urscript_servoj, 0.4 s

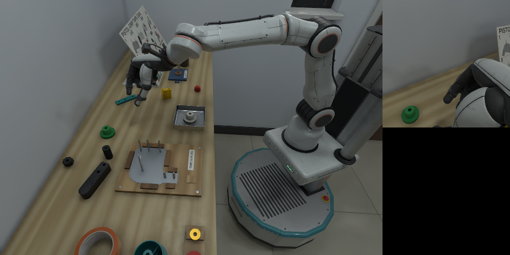R joints 9 17 76 -48 58 73, 781 -188 1017, 47 10 -88, 25 -97 3, 30, tips 21 31 177, 21 103 178, 9 62 105, -14 57 94, -30 55 85. Torso joints 305. Base. Camera 815 475 1481, -26 -66 -70, -94 35 2
servoj([0.1613, 0.3016, 1.3351, -0.8426, 1.0167, 1.2783])
rq_move(198)
set_thumb([0.021, 0.031, 0.177])
set_index([0.021, 0.103, 0.178])
set_middle([0.009, 0.062, 0.105])
set_ring([-0.014, 0.057, 0.094])
set_little([-0.030, 0.055, 0.085])
set_torso([0.305])
set_base([0.000, 0.000, 0.0000])

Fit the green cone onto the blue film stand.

servoj([0.1633, 0.4921, 1.2178, -0.8390, 0.8877, 1.3851])
set_thumb([0.022, 0.031, 0.177])
set_ring([-0.014, 0.058, 0.093])
set_little([-0.031, 0.056, 0.084])
set_base([0.000, 0.000, 0.0004])
